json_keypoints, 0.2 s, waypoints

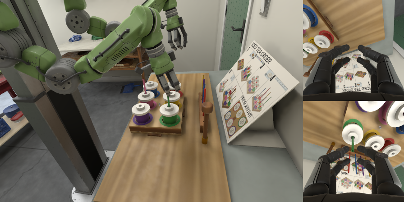R 502 -50 203, 23 11 -97, -43 90 0, 19, tips 18 -17 147, 18 17 147, -18 17 146, -18 -17 146. L 514 317 252, 23 -12 -97, 45 89 0, 20, tips 18 18 146, 18 -18 147, -18 -18 147, -18 17 147. Base. Camera 579 -597 524, -23 80 -55, 97 20 -12
{"right": {"points": [473.6, -63.9, 319.2, 509.9, -67.8, 203.3, 493.3, -33.1, 203.2], "thumb": [18.1, -17.4, 146.6], "index": [18.4, 17.1, 146.7], "middle": [-18.4, 17.3, 146.2], "ring": [-18.4, -16.8, 146.2]}, "left": {"points": [486.6, 331.2, 368.2, 523.0, 334.4, 252.2, 505.0, 299.2, 252.3], "thumb": [18.3, 17.8, 146.4], "index": [18.4, -17.7, 146.6], "middle": [-18.4, -17.5, 146.8], "ring": [-18.4, 17.4, 146.5]}, "base": [0.0, 0.0, 0.000]}

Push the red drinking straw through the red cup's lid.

{"right": {"points": [483.5, -61.3, 339.3, 519.9, -65.1, 223.4, 502.8, -30.3, 223.4], "thumb": [18.1, -17.5, 146.6], "index": [18.4, 16.8, 146.6], "middle": [-18.4, 17.6, 146.1], "ring": [-18.4, -16.6, 146.1]}, "left": {"points": [486.7, 331.3, 368.1, 523.1, 334.7, 252.1, 505.0, 299.2, 252.3], "thumb": [18.3, 17.9, 146.4], "index": [18.4, -17.5, 147.1], "middle": [-18.4, -17.6, 146.8], "ring": [-18.4, 17.0, 146.5]}, "base": [0.2, 0.2, 0.000]}
